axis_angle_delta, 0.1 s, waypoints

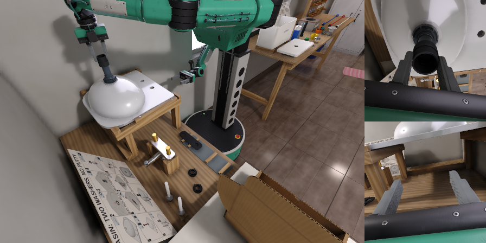R 278 -134 149, 99 9 12, 9 -100 -1, 76. L 693 -121 447, 0 0 -100, -95 31 0, 38. Base. Camera 879 667 751, -43 -56 -70, -76 65 -5

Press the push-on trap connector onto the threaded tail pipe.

right position: 0.0 0.0 0.1
left position: 0.0 -0.1 -0.4; rotation: 0.49 0.79 0.37 0.2; gripper: 3.1
base: 0.0 0.0 0.0
